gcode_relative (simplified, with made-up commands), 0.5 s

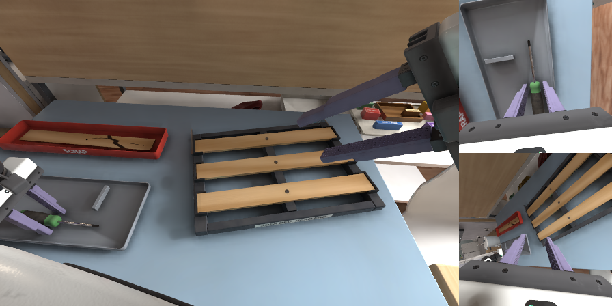R 380 -47 299, 24 63 -74, -26 -69 -67, 55. L 219 499 20, 0 0 -100, -98 -19 0, 41. Base. Head 16 48. Camera 145 22 497, 64 18 -75, 27 -96 0

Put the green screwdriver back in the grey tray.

T2 G91 G1 X0.0 Y0.5 Z68.7
